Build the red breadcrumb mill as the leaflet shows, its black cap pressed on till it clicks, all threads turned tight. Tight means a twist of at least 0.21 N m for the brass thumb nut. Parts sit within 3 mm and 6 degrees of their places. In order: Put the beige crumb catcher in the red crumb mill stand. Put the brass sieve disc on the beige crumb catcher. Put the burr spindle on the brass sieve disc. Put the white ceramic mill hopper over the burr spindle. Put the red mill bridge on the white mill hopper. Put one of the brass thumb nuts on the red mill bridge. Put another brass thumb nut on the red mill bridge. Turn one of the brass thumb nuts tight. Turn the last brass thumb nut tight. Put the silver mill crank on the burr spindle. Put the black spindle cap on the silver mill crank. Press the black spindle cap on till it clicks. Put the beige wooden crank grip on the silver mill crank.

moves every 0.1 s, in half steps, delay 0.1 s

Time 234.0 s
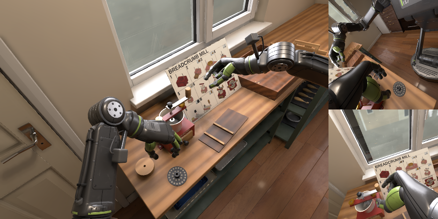C544 R529596384423563489486500599020t515522624i515571625m507543574r490541565l478540558e638598349 L484615323500600502402500481038t514480625i524427626m506426625r490460566l479461559e459592251

R501498496l500500501
Rr500500501
hold
hold
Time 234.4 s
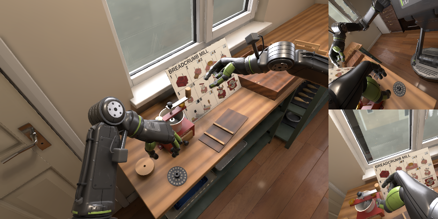C544 R529596384423563489486500599020t515522624i515571625m507543574r490540566l478540559e639598349 L484615323500600502402500481038t514480625i524427626m506426625r490460566l479461559e459592251

hold
hold
hold
hold
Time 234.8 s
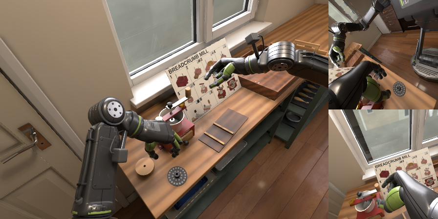C544 R529596384423563489486500599020t515522624i515571625m507543574r490541566l478540559e639598349 L484615323500600502402500480038t514480625i524427626m506426625r490460566l479461559e459592251

hold
hold
hold
hold
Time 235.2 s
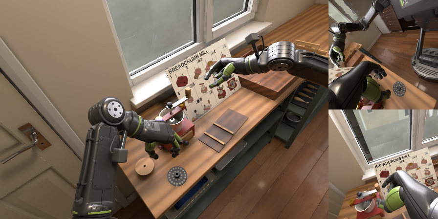C544 R529596384423563489486500599020t515522624i515571625m507543574r490541566l478540559e639598349 L484615323500600502402500480038t514480625i524427626m506426625r490460566l479461559e459592251

done
